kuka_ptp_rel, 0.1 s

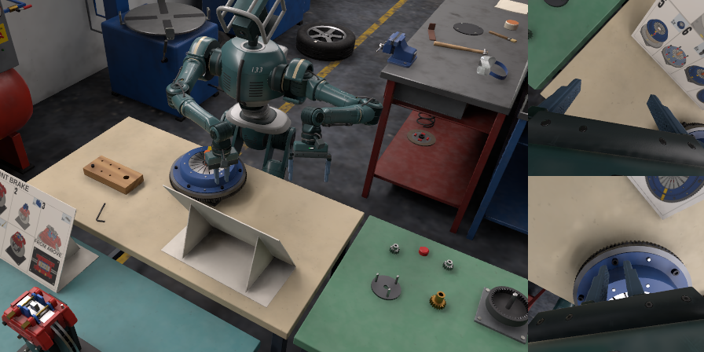R joints 88 -9 -87 54 -94 92 16, 508 101 117, 0 0 -100, 73 -69 0, 26. L joints 89 76 -73 109 -106 91 54, 477 415 218, 39 17 -91, 40 -92 0, 110. Torso joints 398. Base. Camera 1747 732 1277, -72 -27 -63, -39 92 5

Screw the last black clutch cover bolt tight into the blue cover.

R: PTP_REL {A1 0.63, A2 3.48, A3 0.49, A4 3.73, A5 0.46, A6 0.80, A7 -0.78}
L: PTP_REL {A1 -0.01, A2 0.08, A3 0.01, A4 0.02, A5 0.03, A6 -0.05, A7 -0.04}
